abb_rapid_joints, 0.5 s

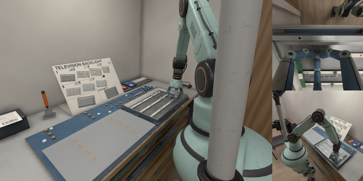R joints 52 38 111 13 27 -123, 263 -372 19, 0 0 -100, 50 86 0, 11, tips 0 -14 132, 12 6 132, -12 6 132. Torso joints 287. Base. Camera -83 498 440, 58 -73 -37, -78 -62 1
MoveAbsJ [52.4,38.3,111.0,12.9,27.1,-123.5], vmax, fine, tool0;
g_MoveTo 10.9;
Set_thumb [0.0,-13.5,132.1];
Set_index [12.0,6.2,132.0];
Set_middle [-12.0,6.0,132.2];
Set_torso [287.0];
Set_base [0.0,0.0,0.0];

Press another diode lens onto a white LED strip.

MoveAbsJ [52.4,38.1,111.0,12.9,27.3,-123.4], vmax, fine, tool0;
g_MoveTo 18.2;
Set_thumb [0.0,-18.6,132.3];
Set_index [16.0,8.1,132.3];
Set_middle [-16.0,8.0,132.4];
Set_base [-0.1,-0.2,0.0];
